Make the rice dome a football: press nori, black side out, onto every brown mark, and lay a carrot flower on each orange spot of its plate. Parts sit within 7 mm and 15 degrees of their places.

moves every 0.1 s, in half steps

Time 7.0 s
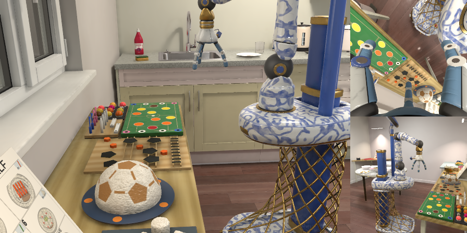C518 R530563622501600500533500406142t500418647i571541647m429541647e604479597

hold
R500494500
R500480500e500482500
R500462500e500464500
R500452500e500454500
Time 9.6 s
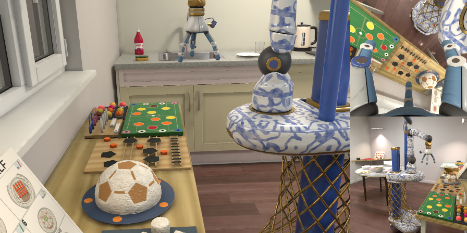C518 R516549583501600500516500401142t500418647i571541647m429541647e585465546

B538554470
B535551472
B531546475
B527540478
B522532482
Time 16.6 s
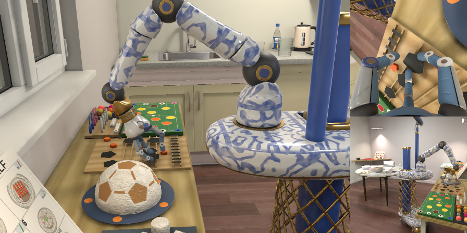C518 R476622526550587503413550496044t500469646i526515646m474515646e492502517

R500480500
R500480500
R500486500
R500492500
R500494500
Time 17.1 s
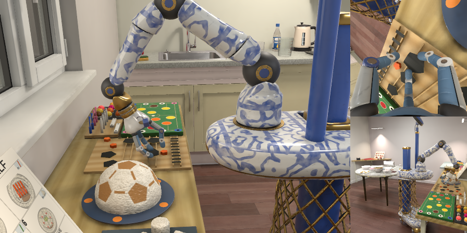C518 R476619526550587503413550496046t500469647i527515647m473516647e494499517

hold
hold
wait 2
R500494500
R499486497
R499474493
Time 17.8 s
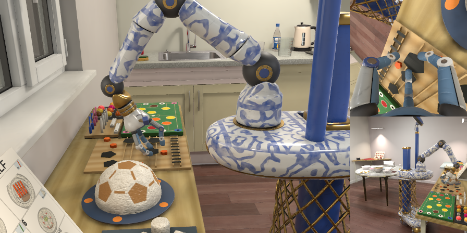C518 R476616526550587503413550496046t500469647i527515647m473516647e494498517

R498468486500502500500
R496462476500506500500
R491458467500510500500
R488456455500514500500
R486456445500518500500
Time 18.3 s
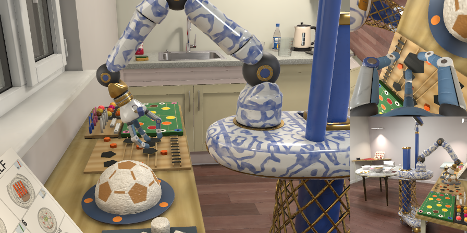C518 R474606517549587499413549504046t500469647i527516647m473516647e499493514

R486458436500520500500
R486462431499520502500
R484466431499520502500
R481468427498520499500
R482470425498520499500
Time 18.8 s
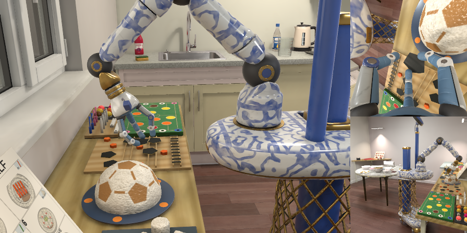C518 R470597499548587490415549519046t500469647i527516647m473516647e502489509

R482474425498520499500
R482478425498520499500
R482484425498520499500
R483490428498518499500
R484496435499516497500
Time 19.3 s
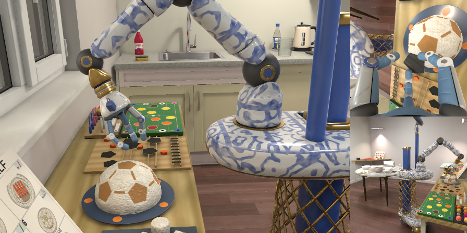C518 R465592480546587482420549533046t500469647i527516647m473516647e502490503

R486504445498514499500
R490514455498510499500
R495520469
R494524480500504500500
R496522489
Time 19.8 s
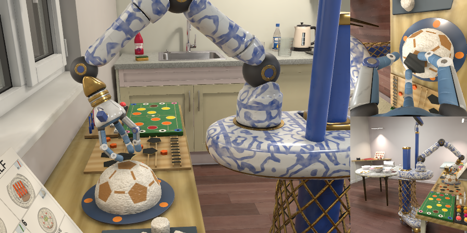C518 R463597470546586479422550538046t500469647i527516647m473516647e499494499

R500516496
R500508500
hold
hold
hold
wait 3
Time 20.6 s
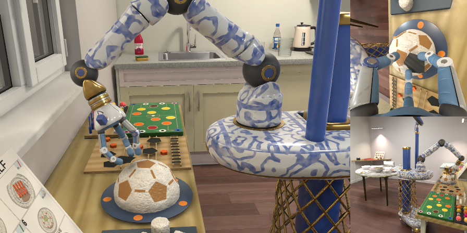C518 R463598470545587479422550538046t500469647i527516647m473516647e498495499

R502494501
R504490500
R511486501
R520486500
R528488502
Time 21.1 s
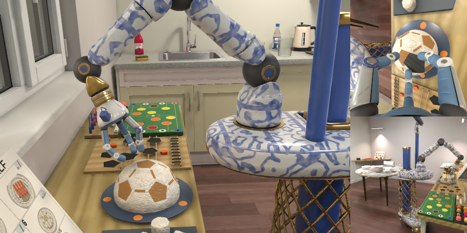C518 R466596470545587479422550538046t500469647i527516647m473516647e500493500

R536492504
R539498503
R539504503
R532510502500500500500
R521512501
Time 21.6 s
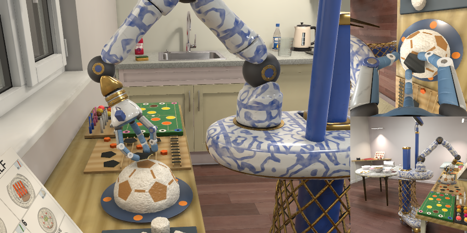C518 R475597471545587479422550538046t500469647i527516647m473516647e505488500

R513514502
R506512501
hold
hold
hold
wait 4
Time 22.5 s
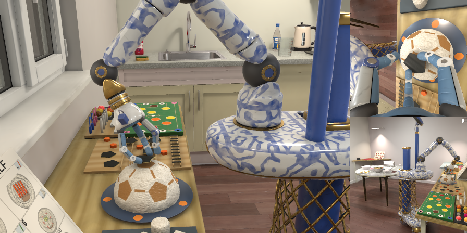C518 R476598471545587479422550538046t500469647i527516647m473516647e505488500

R500504500
R500510500500502500500
R500510500
R500508500
hold
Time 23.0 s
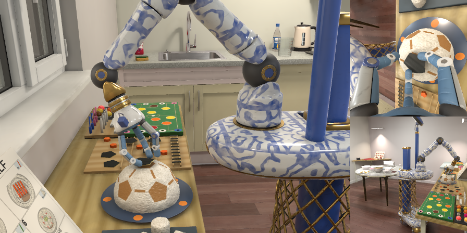C518 R476601471545587478423550539046t500469647i527516647m473516647e504489500

R500502500
hold
hold
hold
Rt500495500i504502500m496502500
Rt500491500i508504500m493504500
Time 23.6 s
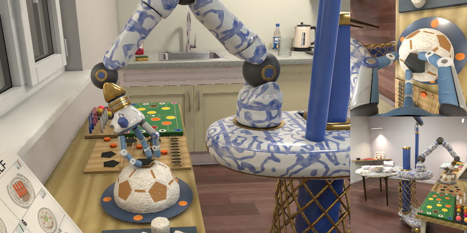C518 R476601471545587478423550539051t500466647i529517647m471517647e504489500

Ri507504500
hold
hold
hold
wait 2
R500496500
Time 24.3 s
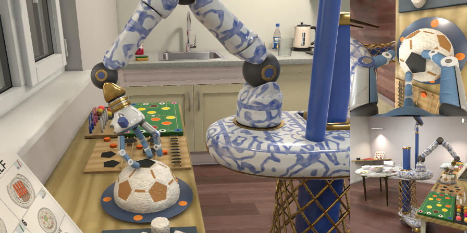C518 R476601471545587478423550539063t500460647i535520647m466520647e504489500

R500488500
R500486496
R497492488
R491498478
R488500470
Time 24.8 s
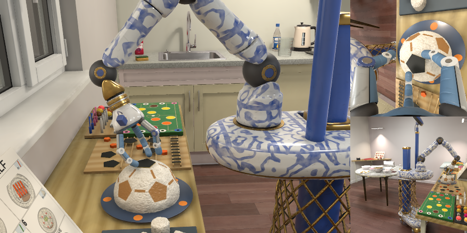C518 R475599469545587478423550539063t500460647i535520647m466520647e504489499

R490500471
R493500477
R495502487
R498506495
R498508499
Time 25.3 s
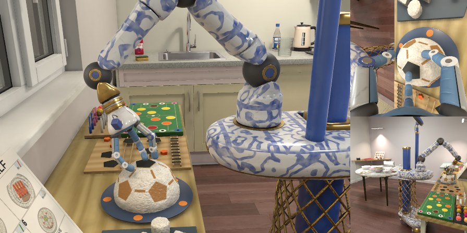C518 R473599464545587478423550539063t500460647i535520647m466520647e503491497

R499508502
R499506502
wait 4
Rm499502501
hold
Rm498502501
hold
hold
R500500500t500507499i495497500m505498500
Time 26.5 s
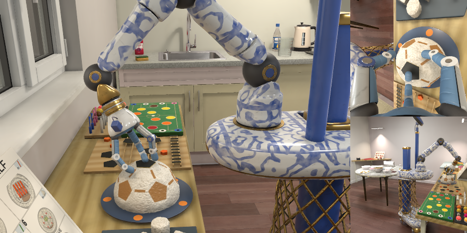C518 R473600464545587479423550539063t500460647i535520647m466519647e502491497

R502496501t500512499i490494500m510495500
R502486501t500513500i489494500m511494500
R504476506t500512500i489494500m511494500
R509472522500496500500t500512500i489494500m511494500
R514474540500494500500t500502499i497499499m502499499
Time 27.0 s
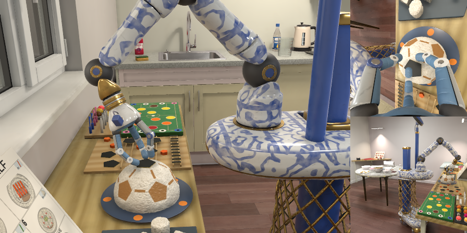C518 R474597466545587479422550538030t500478647i521512647m480512647e504489498

R523486559500488500500t500503499i496498498m503498498
R530500576500480500500t500504500i496498500m504497500
R537514590500476500500t500502500i497498500m503498500
R538526598502474501500
R540534598502472501500t500501500i498499500m502499500
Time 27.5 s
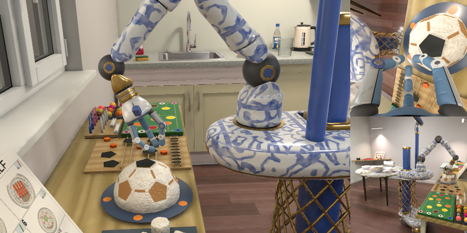C518 R482597486547587486417549525021t500481646i516509646m484509646e508484505

R540540598501472498500i498499499m502499499
R539546596501472498500t500501500i499499500m501500500
R536552592502472496500t500501500i498499500m502499500
R533556584502474496500i498499500m502499500
R529560574501476498500i499500500m500499500
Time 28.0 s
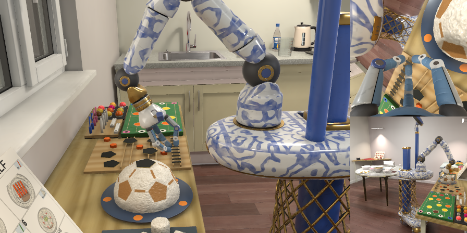C518 R492610510551586498414551504016t500483646i514508646m487508646e504488511

R523558555501482498500t500502499i498499499m501499499
R516552536501488498500t500500501i501500501m499501501
R508542520t500500501m499501501
R502530510
R501516503
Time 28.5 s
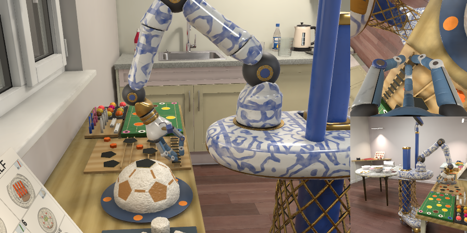C518 R496622519552585502415552496017t500484647i514508647m486508647e497495514

hold
hold
hold
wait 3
R500506500t500506500i495497500m504498500
R500512500502502501500
